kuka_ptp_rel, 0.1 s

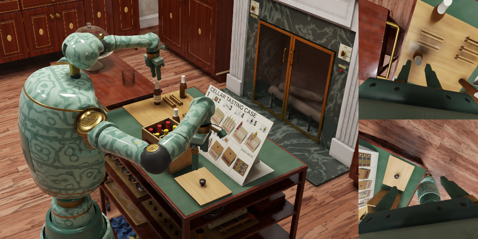R joints 121 75 -101 113 -122 120 -137, 420 -382 1040, 0 0 -100, -72 -70 0, 110. L joints 104 49 -103 53 124 -93 44, 617 475 953, 12 3 -99, 23 -97 0, 36. Torso joints 293. Base. Camera -286 -1653 2072, 38 77 -51, 90 -44 0

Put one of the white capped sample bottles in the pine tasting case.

L: PTP_REL {A1 -0.59, A2 -0.16, A3 0.03, A4 -0.27, A5 -0.29, A6 0.64, A7 -0.12}
